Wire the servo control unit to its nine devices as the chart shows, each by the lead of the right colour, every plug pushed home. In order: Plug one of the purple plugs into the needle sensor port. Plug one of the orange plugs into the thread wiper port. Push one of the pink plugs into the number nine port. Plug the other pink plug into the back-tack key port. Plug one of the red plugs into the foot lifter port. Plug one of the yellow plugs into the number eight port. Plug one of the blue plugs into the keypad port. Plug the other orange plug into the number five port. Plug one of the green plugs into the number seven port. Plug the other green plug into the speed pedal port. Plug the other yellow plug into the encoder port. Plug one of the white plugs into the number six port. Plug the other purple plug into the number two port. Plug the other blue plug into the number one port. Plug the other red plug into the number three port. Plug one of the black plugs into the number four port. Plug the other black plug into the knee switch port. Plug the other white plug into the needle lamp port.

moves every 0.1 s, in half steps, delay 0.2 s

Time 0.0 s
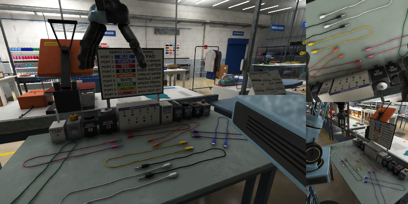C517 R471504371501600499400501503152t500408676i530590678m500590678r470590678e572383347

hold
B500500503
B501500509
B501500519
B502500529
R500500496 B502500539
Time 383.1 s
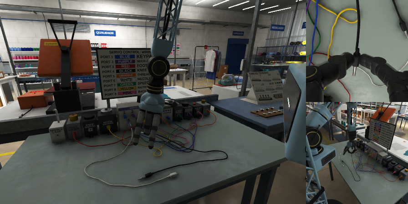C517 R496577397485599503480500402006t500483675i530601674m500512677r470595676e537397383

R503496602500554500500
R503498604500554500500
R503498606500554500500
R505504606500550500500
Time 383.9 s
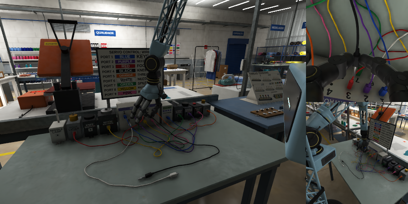C517 R498577441491599512417499444006t500483675i530601674m500512677r470595676e547406397

R497520545
R493510527
R495502511
hold
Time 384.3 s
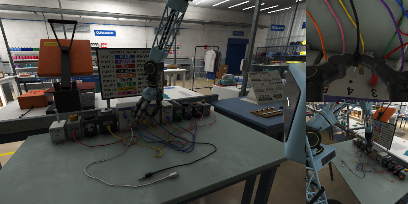C517 R498583456493599513410499456006t500483675i530601674m500512677r470595676e547415404

hold
R500500500i500502498r500502499
Ri500512492r500516491
Ri500516490
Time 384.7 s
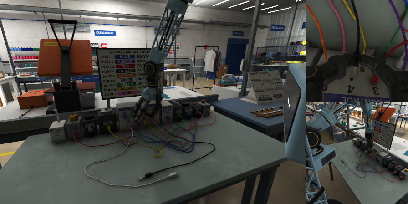C517 R498583456493599514410499456006t500483675i530601674m500512677r470595676e547415404

Ri500515489r500516490
Ri500514489r500515489
Ri500511490r500515488
Ri500508493r500512490
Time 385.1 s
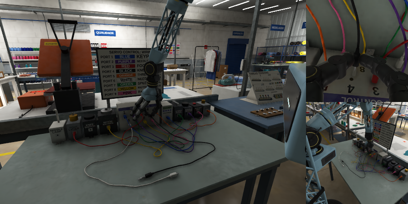C517 R498583456493599514410499456006t500483675i530616664m500512677r470612667e547416404

hold
hold
hold
R500500504500502498500
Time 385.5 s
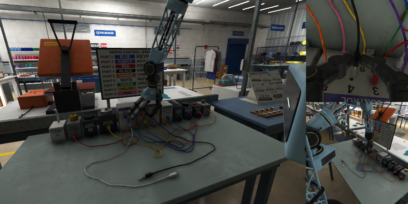C517 R498583456493599514410499456006t500483675i530626655m500512677r470626655e547416404

R499498510500504498500
R497498512498504498500
R498498514498504498500
R496498515
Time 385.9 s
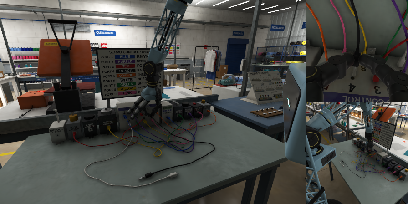C517 R498583458494599513410500457006t500483675i530626655m500512677r470626655e546416405

R496498513
R497500510
hold
hold
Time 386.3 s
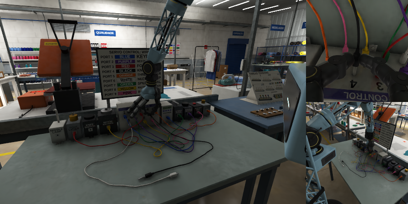C517 R497582460495599513409500458006t500483675i530626655m500512677r470626655e547418406

hold
R500500500502498500500
R499500506504492501500
R496500513504486503500
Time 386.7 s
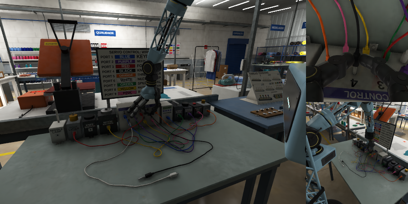C517 R497583461494599513409500458006t500483675i530626655m500512677r470626655e547418406

R496500515504488501500
R492500519504492501500
R489498524
R489500526
